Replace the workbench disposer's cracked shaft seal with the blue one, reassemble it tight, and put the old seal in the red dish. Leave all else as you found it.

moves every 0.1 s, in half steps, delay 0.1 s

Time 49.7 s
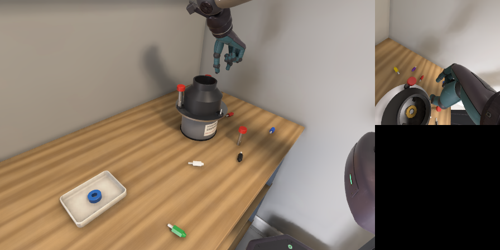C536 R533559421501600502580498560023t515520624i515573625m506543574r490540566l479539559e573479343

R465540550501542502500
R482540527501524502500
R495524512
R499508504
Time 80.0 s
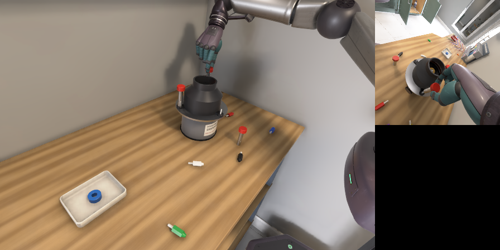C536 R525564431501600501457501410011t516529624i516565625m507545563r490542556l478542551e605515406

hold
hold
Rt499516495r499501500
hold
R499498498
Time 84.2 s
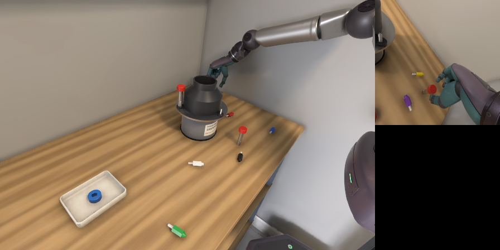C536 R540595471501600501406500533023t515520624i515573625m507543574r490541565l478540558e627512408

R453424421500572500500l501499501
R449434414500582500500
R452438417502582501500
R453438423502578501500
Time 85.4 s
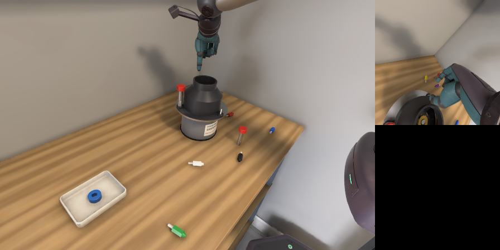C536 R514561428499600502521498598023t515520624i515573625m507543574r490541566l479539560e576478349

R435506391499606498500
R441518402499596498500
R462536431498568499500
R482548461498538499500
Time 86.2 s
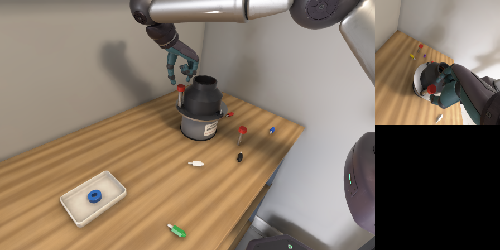C536 R500567405501600502585498552023t515520624i515573625m507543574r490541566l479539560e554501346

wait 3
R504500501
hold
hold
R502498501
hold
hold
R506510500t500502500i500498500
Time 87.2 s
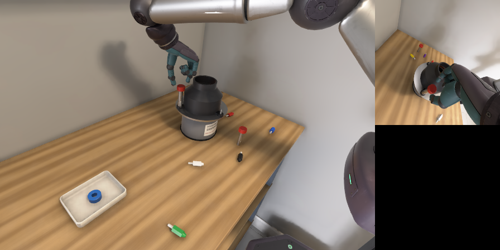C536 R500568405501600502585498552023t515520624i515573625m507543574r490541566l479539560e554502346

R507520502t500505499i500496499r500500499l500500499
R507526502t500501500i500499500l500501500
R504524501
hold
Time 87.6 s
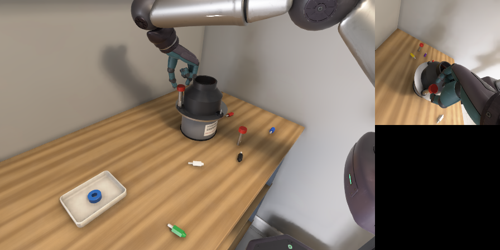C536 R500570405501600502585498552019t515523624i515570625m507543574r490540566l479539559e554502346

hold
Rl500499500
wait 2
R502500501500498500500t500512500i500489500r500500501
hold
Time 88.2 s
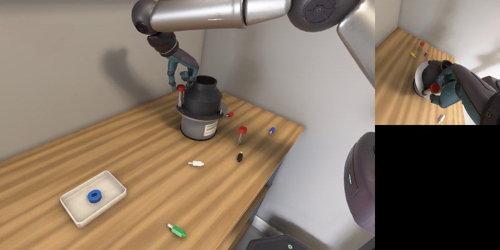C536 R500572405501600502585498552021t515522624i515572625m507543574r490540566l478539560e554502346

R504500501500496500500t500506500i500493500
R504498501500494500500t501505498i501496498m500500499r500500499l501500499
R504500499500486500500t502511496i502490496m500500497r500500497l501500497
R502498499500472500500t502517494i503486495
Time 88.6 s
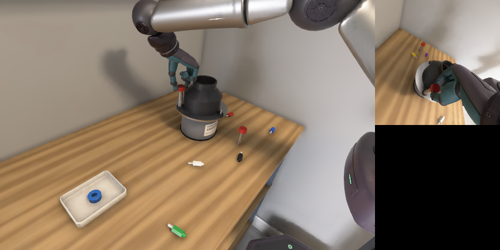C536 R500573405501600502584498555012t515527625i515565625m507544574r490540566l479539559e554502346

R502498501498440501500m500500497r500500497
R504496501498408501500t500516495i502485495m500500497r500500497l501501497e554416469
R504496501499388498500m500500497
R504496501499380498500m500500497r500500497
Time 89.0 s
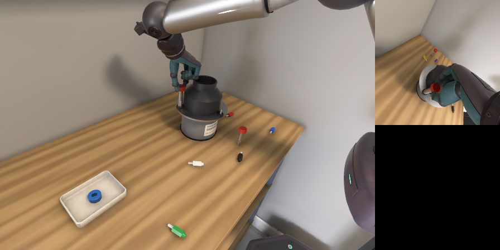C536 R500573405501600501555499583010t515529624i516565625m507544570r490540562l479539556e559493341

R502496501499378498500m500500497r500500497l500500498
R504496501498378501500
R504498501498378501500m500500497r500501497l500500498
R504498501498380501500
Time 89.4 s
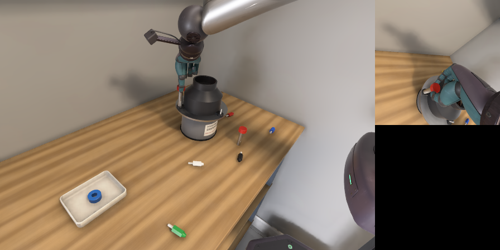C536 R500573405501600501483500599010t516529624i515564625m507544566r490540559l479540553e573478340

R504498501500390500500
R504498501500400500500m500501498r500501499l500501499
R504498501498406501500e585508629
R504500501498410501500
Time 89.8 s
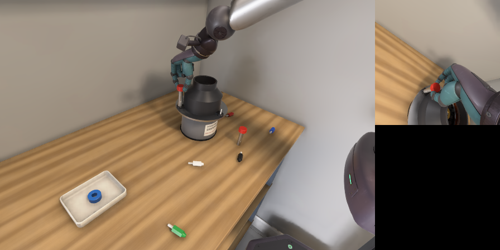C536 R500573405502600502425500566010t516529624i515565625m507544564r490541557l479540552e587472353

R503498503496410501500t500515496r500501499l500501499
R502498501496404499500
R502498501496392499500
R503496503496384499500e554644653
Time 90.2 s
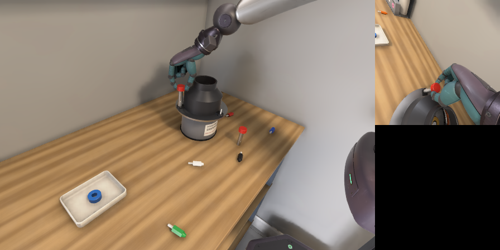C536 R500573405502600503402501522011t515529624i515565625m507545563r490542556l478541551e602479378

R503496503496380501500
R503496503494378500500
R503496503496378499500
R502496501496378499500
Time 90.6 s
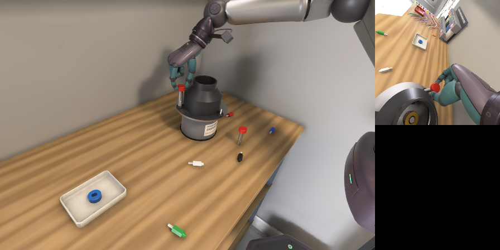C536 R500572405501600503418502443011t516529624i515565624m507545563r490542556l478541551e607503401

R504498501498378499500
R504498501497404497500
R504496499497444497500
hold
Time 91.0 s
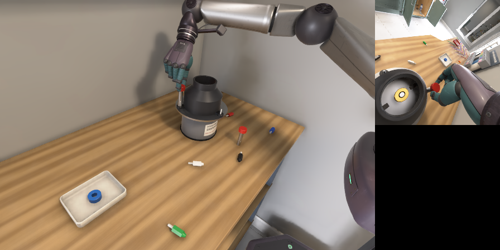C536 R500572405500600502471502404011t516529624i515565625m507545563r490542556l478541551e589519401

hold
hold
hold
hold
hold
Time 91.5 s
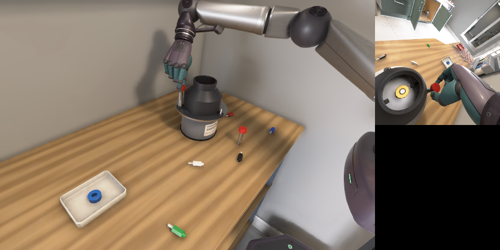C536 R500572405501600501475501403011t515529624i515565625m507545563r490542556l478541551e585521399

R502494499
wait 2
R504496499500506500500t499511497i502489497
R504496499501518502500t500503499i501497499
R502494501502552501500t500499500i500501500
R502494501502588501500t501497500i500503500e598450526
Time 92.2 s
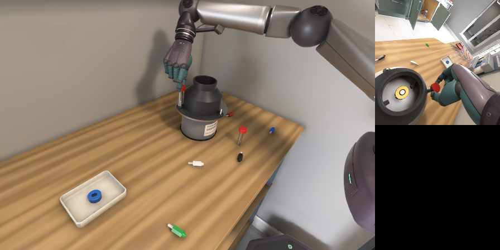C536 R500572405501600501472501404011t515529624i515565625m507545563r490542556l478541551e586520400

R504496499502614501500t501496500i500504500
R504498499501624504500i500502500
R503500497501624504500
R501502498501624504500t500498500m500500502r500499501l500499501
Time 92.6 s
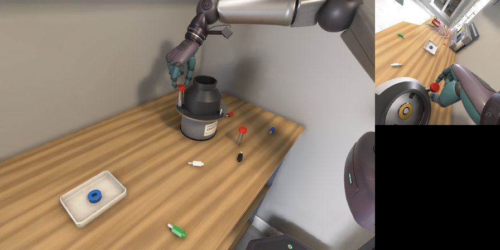C536 R500572405502600502422503438017t516525624i515570625m507545563r490542556l478541551e604508402

R501502496501622504500m500499506r500497503l501497503
R501502498501620504500i500501500r500498506l501498505
R501498498503610503500m499500506
R502496499503600503500m499500506l500500503
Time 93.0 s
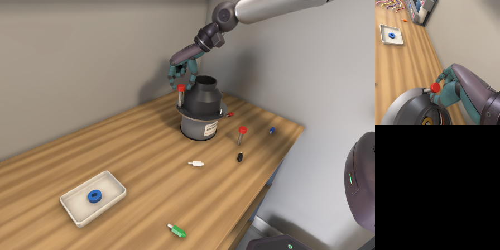C536 R500573405502600501400502508019t515523624i515570625m507544568r490540559l479539554e605484386

R502494501503594503500r500500502
R502494501502594501500r500500502l500500502e414470361
R501492502502596501500r500500502
R501492502504602501500m500500501r500500502
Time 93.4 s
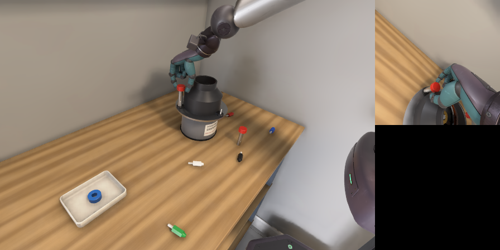C536 R501573405501600500423501564019t515523624i515571625m506543573r490540563l478539557e591472359

R501494502504610501500r500500502l500500502
R500494500504620501500
R502496499504624501500
R501498498504626499500e411574482
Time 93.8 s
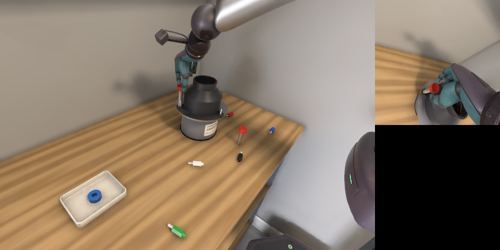C536 R500572405500600500478500598019t515523624i515571625m506543574r490540565l478539559e577476343

R501500498504624499500
R501500498502624499500
R503500497502626499500
R503500495500602500500
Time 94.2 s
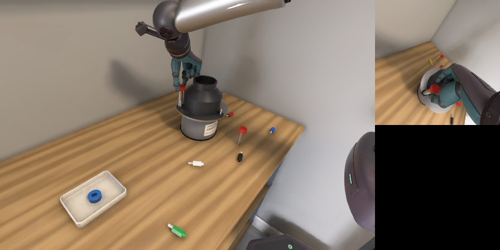C536 R500572406500600502553499585019t515523624i515571625m506543574r490540566l478539559e562489341

R503500497499560498500
R505500497
hold
hold
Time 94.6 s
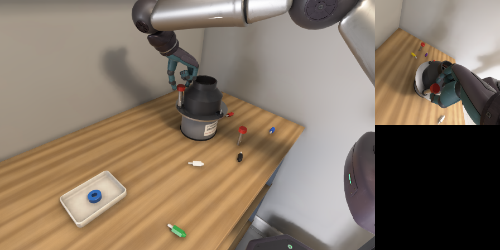C536 R500572405501600502585498553019t515523624i515571625m506543574r490540566l478539559e554502346

R502500499
Rt499511500i500490500
hold
R502498499500498500500i500490500
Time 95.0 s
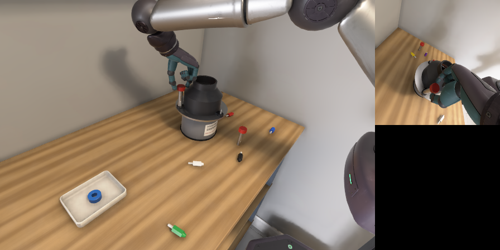C536 R500572405501600502585498553019t515523624i515571625m506543574r490540566l478539559e554502346

Rt500502499i500499499
R502500499500492500500t501508497i501493497m500500497r500500498l501500498
R502500499500482500500t502514495i503486495r500500497
R502498501500456500500m500500497l501501497
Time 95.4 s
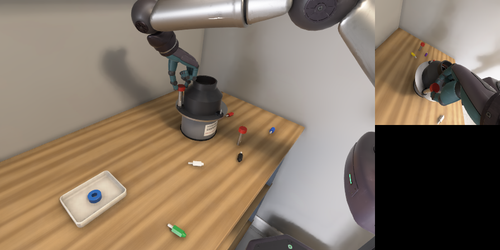C536 R500572405501600502584498554012t515528624i515566625m506543574r490540565l478539559e554502346

R502496501498422501500t501516495i502484495m500500497r500500497
R502496501498396501500m500500497r500500497l501500498
R502498501500382500500m500500497l500500498e577406478
R502498501500378500500m500500497r500500497l500500498
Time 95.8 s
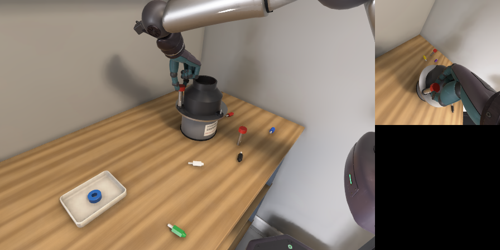C536 R500572405501600501556499583010t515529624i515565625m506544569r491540562l479540556e560491341

R502498501499378498500
R502498501499378498500m500500497r500501497l500501498
R502498499498378501500
R502500499498384501500m500500497l500501498
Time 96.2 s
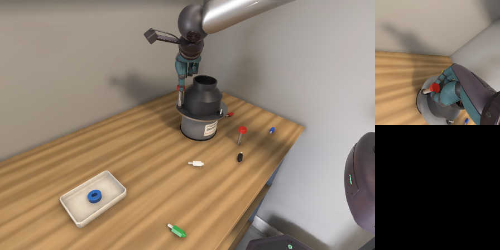C536 R500572405502600501483499599010t515529624i515565625m506544566r491540559l479540554e575477342

R502500499498396501500m500501498r499501499l500501498
R502500499498406501500
R502500501498410501500
R502502501498410501500m500501499r500501499e589540651
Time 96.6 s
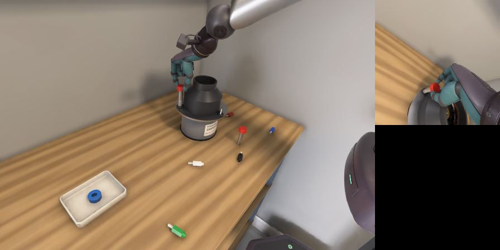C536 R500572405502600502425500567010t515529624i515565625m506544563r490541557l478541551e589472356

R502502499496408501500
R502500499496398499500
R502500499496388499500
R502498501496380499500
